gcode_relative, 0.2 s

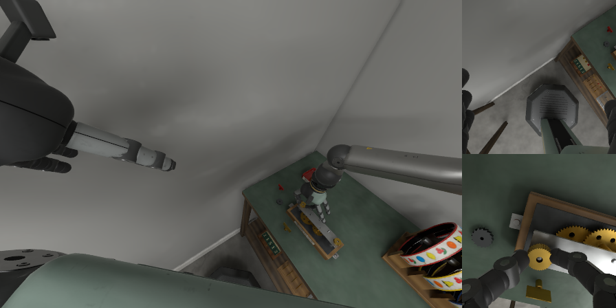R 475 -262 94, 0 0 -100, -50 -87 0, 17, tips 0 -18 145, 23 97 134, 0 17 146, -23 94 137. L 244 194 593, 42 0 -91, 0 -100 0, 126, tips 0 76 145, 23 -74 147, 0 -74 147, -23 -74 147. Base. Camera 132 12 752, 66 10 -74, 15 -99 0

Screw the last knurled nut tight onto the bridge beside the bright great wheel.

T1 G91 G1 X0.1 Y-0.1 Z-0.1 A0.0 B0.1 C-22.8 S2.2
T1 M100 (index) 0.0 -4.1 3.1
T1 M100 (middle) 0.0 -1.1 -0.5
T1 M100 (ring) 0.0 -2.2 2.2
T2 G91 G1 X-0.1 Y-0.3 Z0.1
